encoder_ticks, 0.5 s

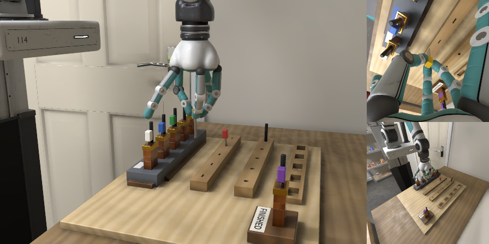R joints -10 31 118 1 31 24, 508 86 160, -1 1 -100, 97 -26 -1, 8, tips 0 -12 146, 105 -34 136, 7 10 147, -7 9 146, -104 -34 136. Torso joints 809. Base. Camera 853 -639 343, -44 86 -25, 89 46 -1
1930,2397,3394,2063,2402,2322,8,0,-12,146,105,-34,136,7,10,147,-7,9,146,-104,-34,136,809,0,0,2048

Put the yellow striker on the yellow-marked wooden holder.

1768,2343,3478,2110,2376,2443,0,0,-5,142,94,-30,143,2,3,142,-2,5,143,-92,-30,144,809,0,0,2048
